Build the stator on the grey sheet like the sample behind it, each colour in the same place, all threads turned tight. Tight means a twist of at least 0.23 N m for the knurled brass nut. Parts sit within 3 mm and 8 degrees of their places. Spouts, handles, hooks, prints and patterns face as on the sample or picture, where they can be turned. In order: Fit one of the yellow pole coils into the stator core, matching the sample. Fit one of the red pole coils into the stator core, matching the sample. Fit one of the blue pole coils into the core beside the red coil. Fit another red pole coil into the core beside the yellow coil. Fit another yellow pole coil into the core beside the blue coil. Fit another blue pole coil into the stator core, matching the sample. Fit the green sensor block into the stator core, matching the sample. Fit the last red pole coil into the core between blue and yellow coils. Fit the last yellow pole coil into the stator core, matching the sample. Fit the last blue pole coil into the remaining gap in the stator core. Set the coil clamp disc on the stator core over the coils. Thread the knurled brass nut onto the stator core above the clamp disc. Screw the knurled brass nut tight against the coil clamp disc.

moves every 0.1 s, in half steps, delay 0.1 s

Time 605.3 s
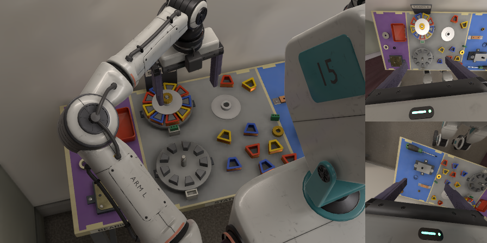C558 R588722421500600500408500462128e654644386 L496716405500600500592500538128e456650342

hold
B499500506
B497500520
L498500499 B494500538
R496498499 L497500498 B491500551
B491499554
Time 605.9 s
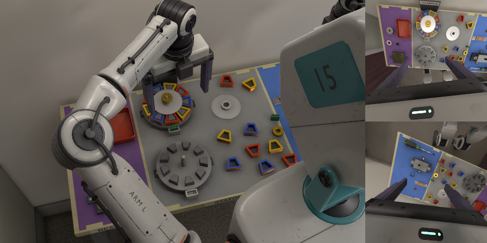C558 R579722421500600500411500455128e649644390 L489716398500600500589500546128e454650334

B492499549
B494500536
R502502501 B497500517
R503500500 L502500501
hold
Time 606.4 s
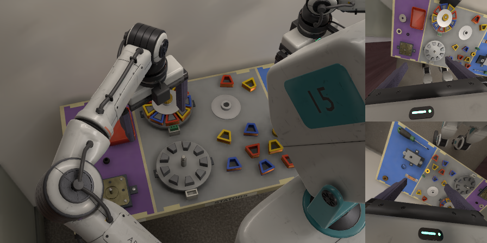C558 R564721419500600500418500443128e636644400 L478716384500600500582500557128e452650313

hold
R500500500
hold
hold
hold
R502500501
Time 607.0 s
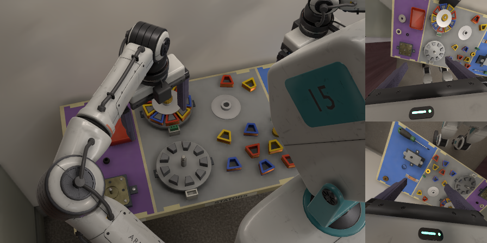C558 R565722420500600500418500443128e637644400 L479716385500600500582500557128e452650314

R505498504500504500500
R512496511502510501500
R520496517503514502500
R527496520504518501500e521500488
R534494525504522501500e523498482
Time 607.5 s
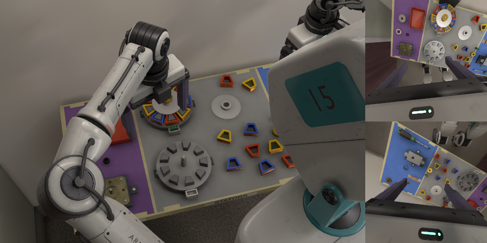C558 R568721422499600501414500449128e640645399 L478716385500600500582500557128e452650314

R540492530503528502500e532504481
R548492533502532504500e537510480
R552496534504534505500e540512480
R556498532504538505500e542516477
R560502530501540506500e542522477
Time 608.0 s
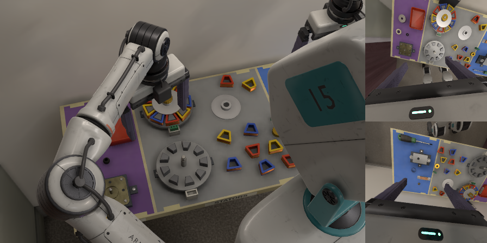C558 R581719431496600505403497478128e649647393 L479716385500600500582500557128e452650314

R560506527500542507500e544528478
R559512524498544509500e544532478
R557520520496544509500e543540480
R551526516493544510500e538546483
R543534510491544508500
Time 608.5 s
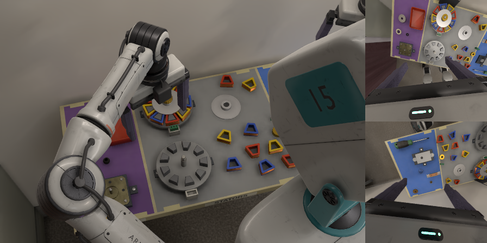C558 R597723437489599506403488519128e662657387 L479716384500600500582500557128e452650314

R534540508490542510500e529552492
R522544504487538510500e524560498
R510550500486536509500e518564503
R500552497485534506500e507560510
R486552495485530506500e502560514
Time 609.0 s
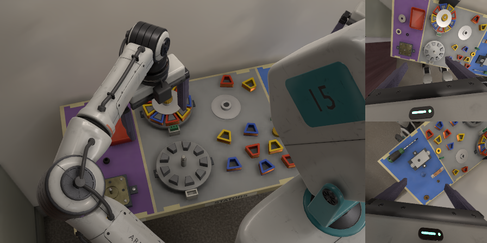C558 R603733439481598500417484553128e669673385 L479716385500600500582500557128e452650314

R475550494486526505500e494560521
R465546494486522502500e485556526
R458544493486518502500e479552532
R452540494488516499500e473542532 Le502498501
R449534494491514496500e470530537
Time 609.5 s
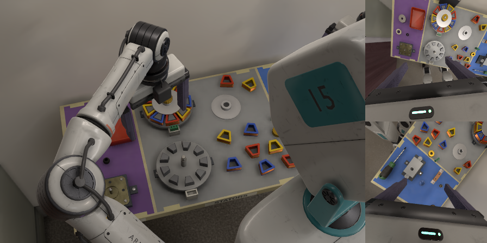C558 R595748437476597491434490574128e667688392 L478716385500600500582500557128e452650314

R444528495492514494500e463524540
R447522498493510492500e461516538
R454516498497508490500e461510536
R457510500500508490500e459502534
R460506503503506490500e463498530
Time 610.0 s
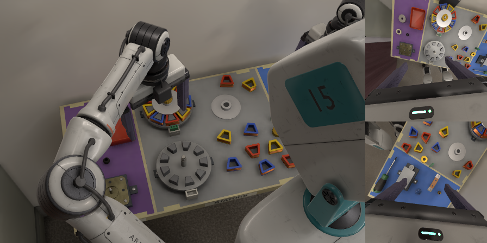C558 R581754436482598488442499581128e656694402 L478716385500600500582500557128e452650314

R466502505504506488500e464488528
R472500507507506488500e464488525
R477498508506506489500e470488520
R481498508507504490500e471484518
R484494511507504490500e476482515
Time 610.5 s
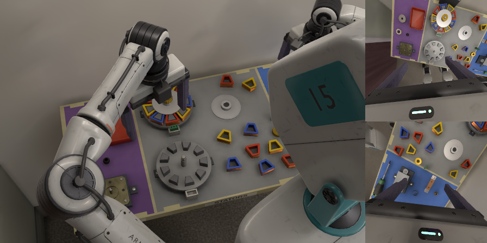C558 R573754438492599493447502585128e646692409 L479716384500600500582500557128e452649314

R487492510507504490500e478484513
R493494510508504493500e483486510
R495496506506504495500e490488507
R496496505e491490506 Le501500498
R498498503501500498500e493492502
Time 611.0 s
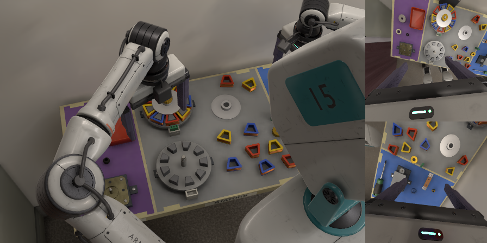C558 R570753440499600499450500587128e641688413 L479716384500600500582500557128e452649314

R499500502501500498500
hold
hold
R495504504 L495500496
R487512510 L487500490
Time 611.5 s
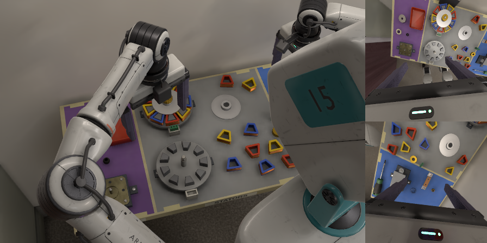C558 R570753441500600500450500587128e640686413 L478716385500600500582500557128e452649314

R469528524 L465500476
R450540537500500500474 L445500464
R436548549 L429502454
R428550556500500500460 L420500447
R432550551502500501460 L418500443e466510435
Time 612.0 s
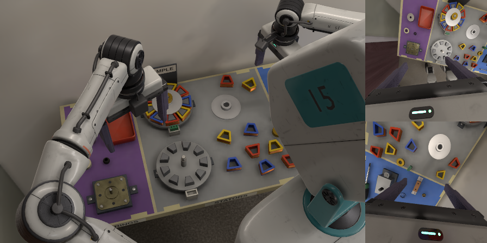C558 R557762450500600499450501587122e627689418 L465716376500600500582500557128e446651305

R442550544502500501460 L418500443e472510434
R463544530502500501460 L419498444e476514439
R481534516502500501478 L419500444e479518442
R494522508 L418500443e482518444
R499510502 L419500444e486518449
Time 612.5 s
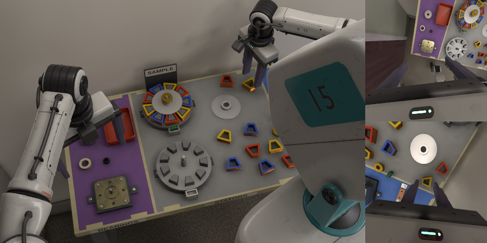C558 R547773459500600499450501587049e610695420 L444716362500600500582499557128e437655287

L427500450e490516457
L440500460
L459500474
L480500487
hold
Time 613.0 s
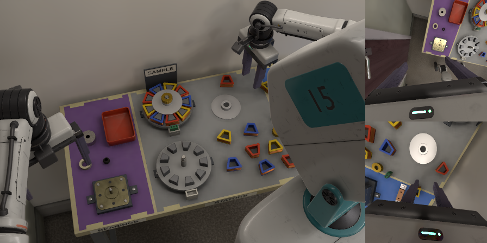C558 R546775459500600500450500587049e610696420 L426716349501600500582499557128e435660276

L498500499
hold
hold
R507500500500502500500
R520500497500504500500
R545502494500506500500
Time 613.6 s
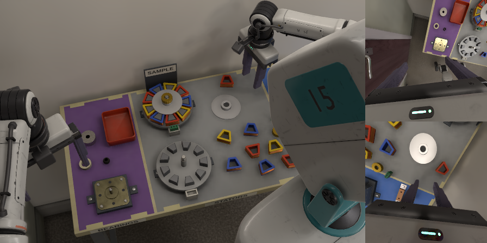C558 R547775459500600500451500587049e610696420 L425716349500600500582500557128e434660275

R567502490500510500500
R577500490500514500500
R574500491500512500500
R553500492500508500500
R528500496498504499500
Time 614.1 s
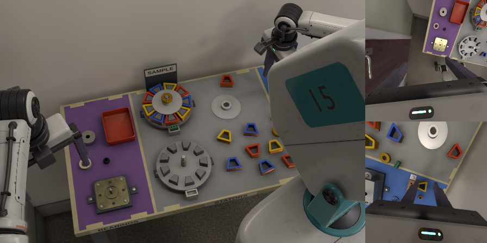C558 R562775457499600500458500591049e627695417 L425716349500600500582500557128e434660275

R508500499498502499500
hold
R500500500
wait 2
R502508501500498500500
R503518502
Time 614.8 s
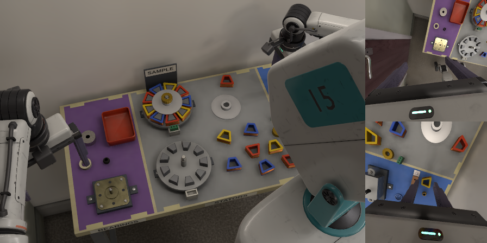C558 R568775456500600500461500592049e630695417 L425716349500600500582500557128e434660275

R503526502
R502526501500500500478
R500520500
R498510499
R498504499
